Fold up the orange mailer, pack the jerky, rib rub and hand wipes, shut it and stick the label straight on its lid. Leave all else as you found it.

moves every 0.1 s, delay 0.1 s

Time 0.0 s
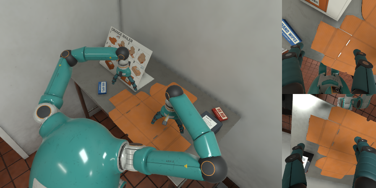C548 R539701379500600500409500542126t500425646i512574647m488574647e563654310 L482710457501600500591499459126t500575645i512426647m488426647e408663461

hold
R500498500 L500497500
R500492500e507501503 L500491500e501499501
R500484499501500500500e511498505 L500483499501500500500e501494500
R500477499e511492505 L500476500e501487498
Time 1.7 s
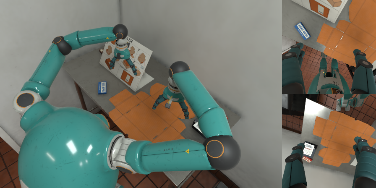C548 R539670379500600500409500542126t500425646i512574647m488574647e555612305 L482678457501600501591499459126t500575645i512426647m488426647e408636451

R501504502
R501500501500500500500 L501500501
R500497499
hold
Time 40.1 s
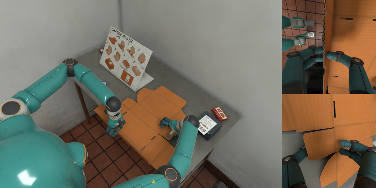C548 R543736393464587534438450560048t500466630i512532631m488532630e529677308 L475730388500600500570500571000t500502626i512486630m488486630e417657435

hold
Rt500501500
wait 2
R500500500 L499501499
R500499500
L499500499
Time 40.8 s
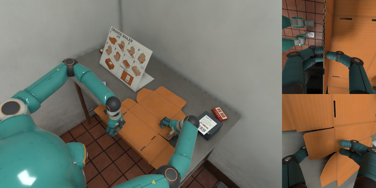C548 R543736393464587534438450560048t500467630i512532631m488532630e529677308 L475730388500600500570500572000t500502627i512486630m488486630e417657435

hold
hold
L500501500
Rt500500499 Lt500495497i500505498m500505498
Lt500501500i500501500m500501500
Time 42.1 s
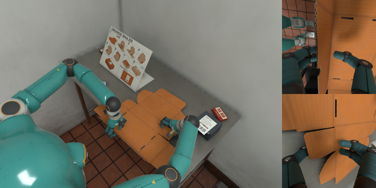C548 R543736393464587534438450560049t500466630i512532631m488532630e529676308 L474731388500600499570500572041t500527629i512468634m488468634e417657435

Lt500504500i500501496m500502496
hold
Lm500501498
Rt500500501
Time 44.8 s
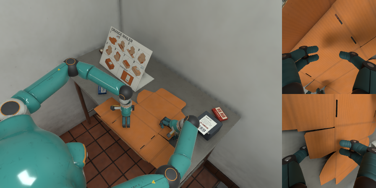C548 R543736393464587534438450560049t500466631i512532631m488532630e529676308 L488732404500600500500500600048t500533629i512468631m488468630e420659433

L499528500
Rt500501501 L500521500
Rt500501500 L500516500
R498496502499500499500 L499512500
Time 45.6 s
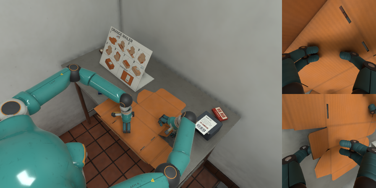C548 R540731396470590530435457563049t500466632i512532631m488532630e528671312 L488742404501600500500500600048t500534628i512468629m488469629e420664433

R479490523493500493500t500502499
R479498523493500493500 Lt500499503i500499504
R479505523493500493500 Lm500497504
R480512522494500493500
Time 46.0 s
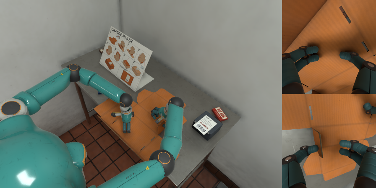C548 R531729405479596519431472567049t500466631i512532631m488532630e521668324 L488742404501600500500500600048t500533629i512468629m488469629e420664433

R482518519495500495500t500501500 Li500499504
R486521515497500496500 Lt500500503
R491521511498500497500
R498510504
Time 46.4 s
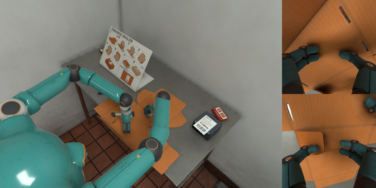C548 R523736412487598513430481569048t500467631i512532631m488532630e512671334 L488742404501600499500501600047t500533629i512468630m488469630e420664433

R507490496501500501500e510491493 Lm500496503
R515478488503500502500t500500501 Li500498503
R521477482503500503500 Lt500500502
R521483482503500504500t500499500
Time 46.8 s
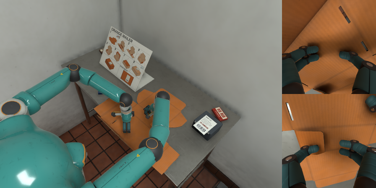C548 R526732409486598515430479568047t500467632i512532631m488532630e519667327 L488742404501600500500500600047t500533630i512468630m488469631e420664433

R518489485503500503500t500500498 Lm500496503
R511494491
R505497497500500501500t500500498 Lt500501502
Lm500495503
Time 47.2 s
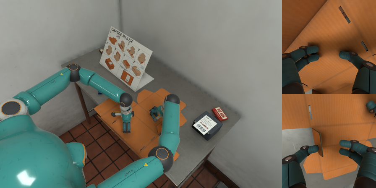C548 R532728403482597518431475568047t500467630i512532631m488532630e523666321 L488742404501600500500500600047t500533630i512468630m488469631e420664433

R501500501
hold
hold
hold
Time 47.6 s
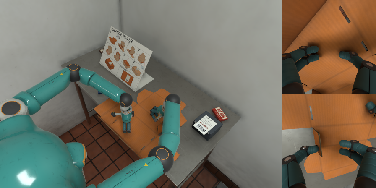C548 R532727403482597518431475568048t500467629i512532631m488532630e523666321 L488742404501600499500501600047t500533630i512468630m488468631e420664433

R502501502
hold
R502501501 Lt500502502
Lm500494503
Li500498504
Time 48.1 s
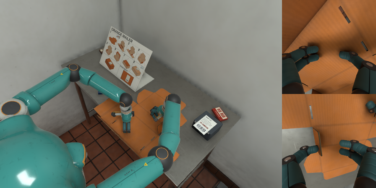C548 R533727403482597518431475568048t500467629i512532631m488532630e523666322 L488742404501600499500501600047t500533630i512468630m488469631e420664433

R502502502
R505505507502500499500
R510508514504499497500
R517513523506499494500
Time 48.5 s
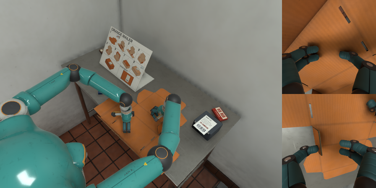C548 R534729405483597520430474567048t500467629i512532631m488532630e521667324 L488742404501600499500501600047t500533630i512468631m488469631e420664433

R521517529508500492500
R518517525508500493500 Lt500501502m500493503
R512513517507500494500 Li500497503
R501506503504500496500
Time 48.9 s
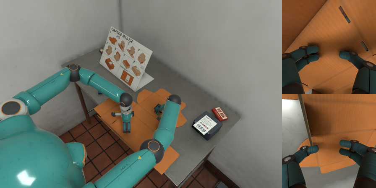C548 R541735416492595530427474564048t500467629i512532631m488532630e515671331 L488742404501600499500501600047t500533630i512468631m488468631e420664433

R490499490
R486490484501500499500e526490468
R486484484
R486482485
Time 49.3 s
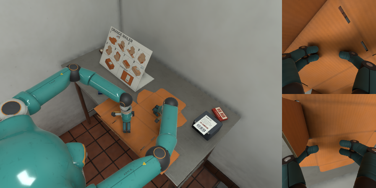C548 R537732412495594533426475563048t500467629i512532631m488532630e525668319 L488742404501600499500501600047t500532630i512468631m488468631e420664433

R484484485
R482485484
R481486483 Li500498503
R479490483499501501500 Lt500503502
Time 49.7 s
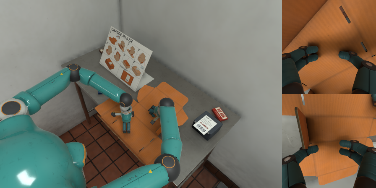C548 R530725405495594533426474562048t500466630i512532631m488532630e530663310 L488742404501600499501501600048t500531630i512467631m488466631e420664433

R477495484498501502500 Lm500497503
R476501485497501503500e505495490
R476506485497501504500e504497492 Lt500504502m500498503
R478512485496500504500t500500501
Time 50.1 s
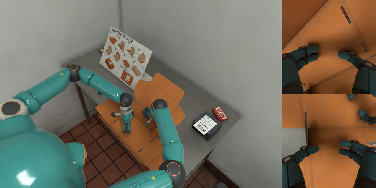C548 R521721398494595531427475563047t500468628i512532631m488532630e532660305 L488742404501600499501501600048t500531630i512467631m488465631e420664433

R483515488497500504500 Lt500504502i500498503m500499503
R499512499499501503500 Li500498503
R515507511501501501500t500497502 Lt500504502m500499503
R523504518503500500500t500496503
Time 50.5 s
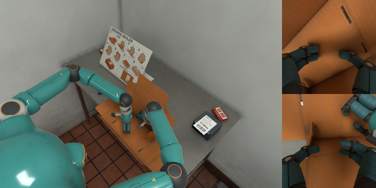C548 R517722395493596528427476564045t500470628i512532631m488532630e532660306 L488742403501600499501501600048t500532630i512468631m488466631e420664433

R525503519504500500500t500495503 Lm500499503
R524502519 Lm500500503
R524500518502500501500t500497502
R524497516502500501500 Li500497503
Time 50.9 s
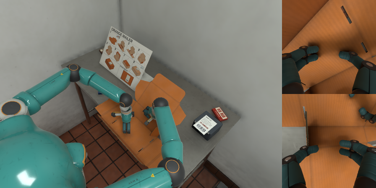C548 R527722403494595531427475563049t500466630i512532631m488532630e530662311 L488742403501600499501501600048t500532629i512469631m488467631e420664433

R522493509501500502500t500501500 Lm500500502
R516486490501500507500t500502499 Lm500501502
R512478473501499512500
R511475465500499513500t500501499e512492468 Li500496503
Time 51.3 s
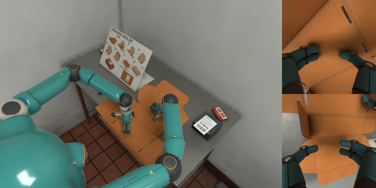C548 R534716402487594533429468563049t500466631i512532631m488532630e531661307 L488742403501600499501501600048t500532629i512468631m488466631e420664433

R508476464500499513500e511492469 Lt500503502
R503479465501499513500e510495467 Lm500502502
R495487465501499512500
R483496466501499508500
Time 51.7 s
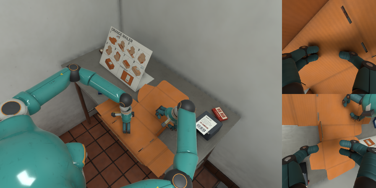C548 R536706386470589534435455561048t500467630i512532631m488532630e536659292 L488742403501600499501501600048t500532630i512468631m488467631e420664433

R471505468501499505500
R465510468502500504500
R463511467503500504500e500501457 Li500495503m500503502
R462512467502500504500e498499459
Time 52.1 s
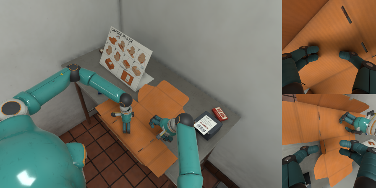C548 R522707370463586536438448559048t500467630i512532631m488532630e537660273 L488742403501600499501501600048t500532630i512468631m488467631e420664433

R462512468502500503500e496499462
R462513468502499503500e495499464
R465511470503499503500e493497467 Lm500504502
R472509476502500503500
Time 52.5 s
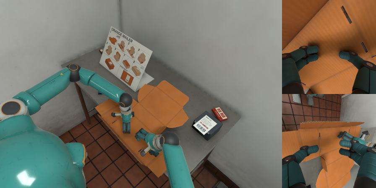C548 R505712356460583539440444557048t500467630i512532631m488532630e535659257 L488742403501600499501501600048t500532630i512468631m488467631e420664433

R480506483501500503500 Li500494502m500504501
R490505492 Lt500502502
hold
Lm500504501
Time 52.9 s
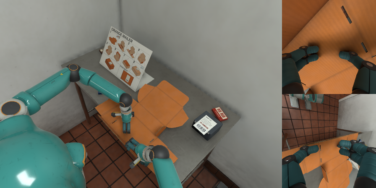C548 R497714349458581541442441556048t500467630i512532631m488532630e533659252 L488742403501600499501501600047t500532629i512468630m488467631e420664433

hold
R501502501 Lt500503502i500495503
R499509500500501500500
R496518499500502500500
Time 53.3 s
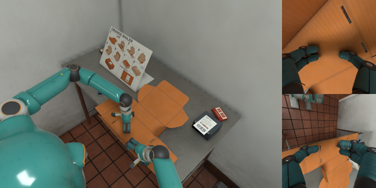C548 R497714349457581541442441556048t500467630i512532631m488532630e533659252 L488742403501600499501501600047t500532629i512468630m488468630e420664433

R492528498500503500500
R492535498500505500500
R499527501500504500500
R509513506500503499500
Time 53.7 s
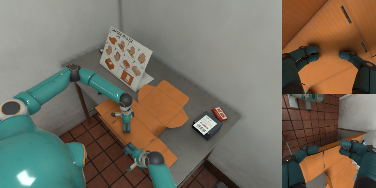C548 R494727348460581543445441559048t500467630i512532631m488532630e533665251 L488742403501600499501501600047t500532629i512468630m488468630e420664433

R519502511 Lm500503502
R524494515
R524492519e504499515 Li500495504
R521494523e505501520
